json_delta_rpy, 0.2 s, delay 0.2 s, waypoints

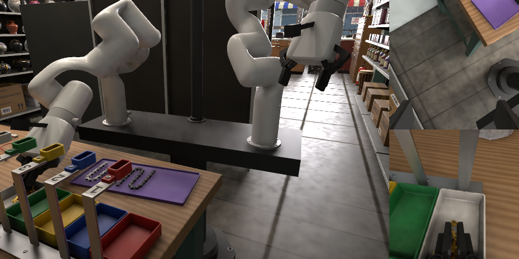R 663 -122 48, 82 9 -57, 10 -99 0, 6. L 353 430 247, 36 -20 -91, -56 -83 -4, 89. Camera 1024 423 362, -87 -34 -35, -36 93 0

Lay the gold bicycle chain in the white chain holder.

{"right": {"position": {"x": 0.1, "y": 0.2, "z": -0.3}, "grip": 0.00}, "left": {"position": {"x": 0.1, "y": -0.1, "z": -0.1}}}
